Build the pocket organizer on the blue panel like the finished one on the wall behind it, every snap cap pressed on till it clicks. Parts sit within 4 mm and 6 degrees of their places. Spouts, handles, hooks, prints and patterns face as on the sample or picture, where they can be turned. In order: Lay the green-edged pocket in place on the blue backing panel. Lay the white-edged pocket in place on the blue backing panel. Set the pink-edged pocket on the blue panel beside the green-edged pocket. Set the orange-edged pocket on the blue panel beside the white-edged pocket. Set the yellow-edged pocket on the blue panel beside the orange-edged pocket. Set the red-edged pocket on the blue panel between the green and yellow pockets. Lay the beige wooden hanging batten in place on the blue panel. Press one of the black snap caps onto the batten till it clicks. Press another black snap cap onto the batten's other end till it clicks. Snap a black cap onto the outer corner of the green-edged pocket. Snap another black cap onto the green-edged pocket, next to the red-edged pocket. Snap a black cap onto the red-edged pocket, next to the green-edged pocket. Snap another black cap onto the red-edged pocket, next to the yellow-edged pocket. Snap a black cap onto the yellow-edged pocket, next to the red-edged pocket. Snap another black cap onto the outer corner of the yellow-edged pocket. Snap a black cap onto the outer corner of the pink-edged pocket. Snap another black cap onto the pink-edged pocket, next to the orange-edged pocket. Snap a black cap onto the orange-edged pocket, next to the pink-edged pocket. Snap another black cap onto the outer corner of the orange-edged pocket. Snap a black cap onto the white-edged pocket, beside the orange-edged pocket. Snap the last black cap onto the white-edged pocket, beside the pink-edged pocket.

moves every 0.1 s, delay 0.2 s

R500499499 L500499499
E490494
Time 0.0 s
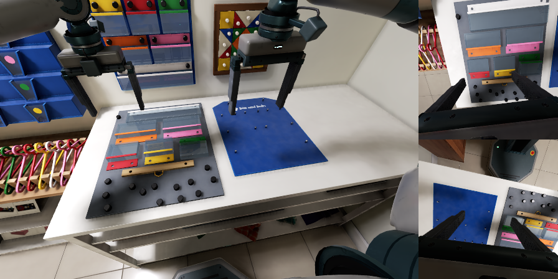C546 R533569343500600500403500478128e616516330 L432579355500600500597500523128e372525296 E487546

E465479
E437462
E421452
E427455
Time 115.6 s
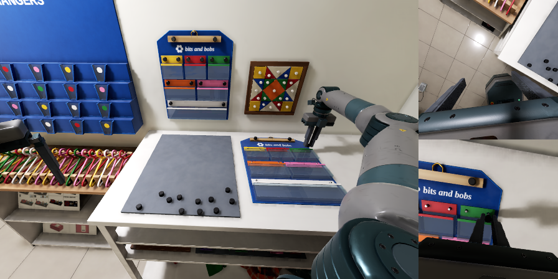C533 R631628427500600500600500495018e621557342 L390584319500600500582500557128e355529241 E465533

R499511499
R499509499
hold
hold
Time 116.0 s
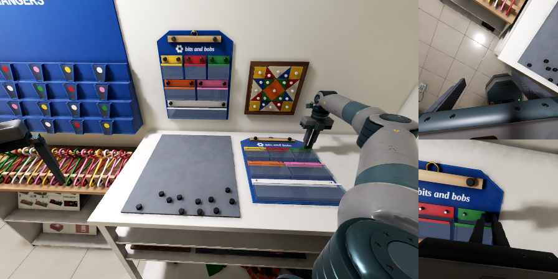C533 R631632428500600500600500495018e620559343 L390584319500600500582500557128e355529241 E465533

R500500499
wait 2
R500504499
R500508499
R500511499
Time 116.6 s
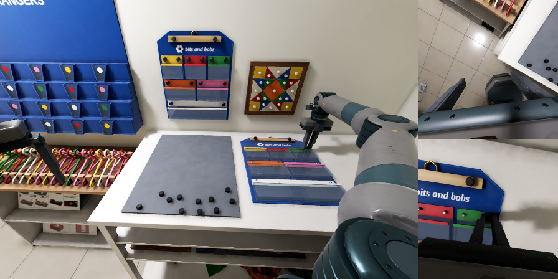C533 R631633428500600500600500495018e620559344 L390584319500600500582500557128e356529242 E465533

R500514498
R500515498
R500514498
R500508498
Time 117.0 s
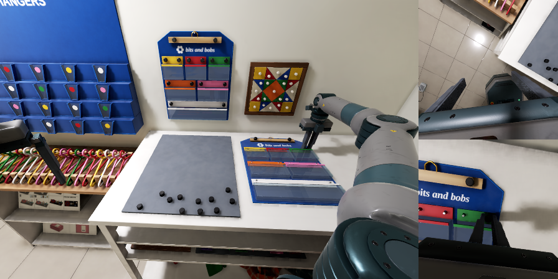C533 R631633429500600502600500494019e620559345 L390584319500600500582500557128e356530243 E465533

R500502498
R500499498
R500496498
hold
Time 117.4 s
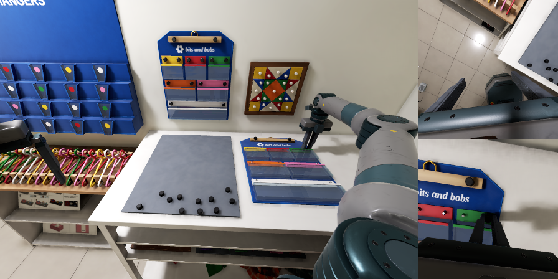C533 R631633428500600501600500495018e620559344 L390584319500600500582500557128e356530242 E465533

hold
hold
R500496499500500500511
hold
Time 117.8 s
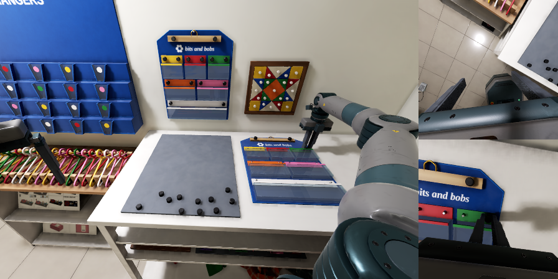C533 R631633428500600500600500495018e620559343 L390584319500600500582500557128e355529241 E465533

hold
hold
R499498498
R499492498
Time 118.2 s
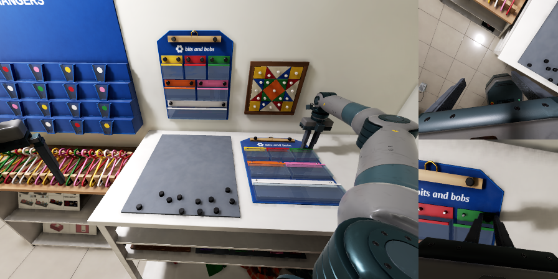C533 R631633428500600500600500495029e620559343 L390584319500600500582500557128e355529241 E465533

R498484497
R489476493
R476472487
R458476479
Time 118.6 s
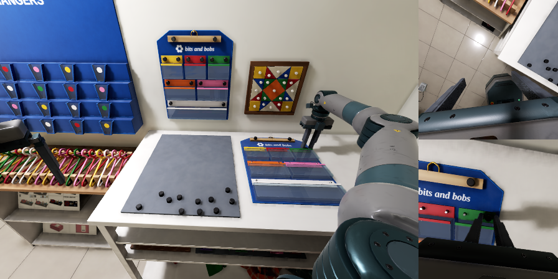C533 R630629427500600500600500495029e621558342 L390584319500600500582500557128e355529241 E465533

R441482472
R429489466
R422494463500500500503
R418498461
